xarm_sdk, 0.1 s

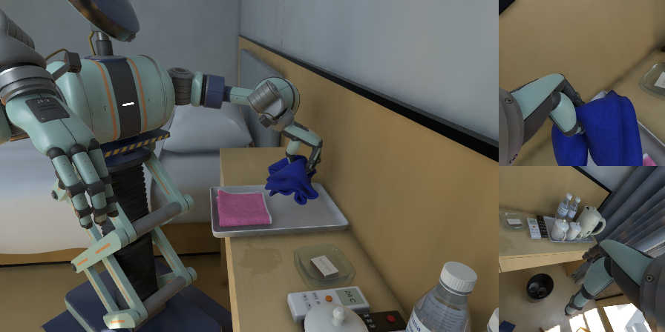R 459 -289 268, 0 0 -100, 100 0 0, 96, tips 15 -12 123, 21 106 124, 4 106 125, -13 107 122. L 535 226 139, 6 4 -100, -81 -58 -8, 13, tips 0 -17 122, 21 -43 123, 3 -48 126, -13 -50 123. Camera 856 -445 489, -55 72 -42, 79 61 3
right.set_servo_cartesian([459.0, -288.8, 267.9, -180.0, 0.1, 90.0])
right.set_gripper_position(850)
right.move_thumb(14.9, -12.0, 123.1)
right.move_index(21.1, 105.6, 124.2)
right.move_middle(3.9, 106.3, 125.3)
right.move_ring(-12.5, 106.7, 121.6)
left.set_servo_cartesian([535.2, 226.5, 139.3, -175.5, -0.1, -54.6])
left.set_gripper_position(118)
left.move_thumb(0.2, -17.0, 122.3)
left.move_index(20.5, -42.6, 122.8)
left.move_middle(3.4, -48.1, 125.9)
left.move_ring(-13.0, -50.0, 122.6)

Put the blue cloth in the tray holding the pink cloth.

right.set_servo_cartesian([458.8, -288.8, 267.6, -180.0, 0.1, 90.0])
left.set_servo_cartesian([537.2, 244.1, 120.4, -176.0, -0.2, -50.6])
left.set_gripper_position(2)
left.move_thumb(18.3, -65.8, 104.5)
left.move_index(17.5, -22.6, 110.7)
left.move_middle(6.0, -33.7, 116.9)
left.move_ring(-11.3, -41.7, 118.6)
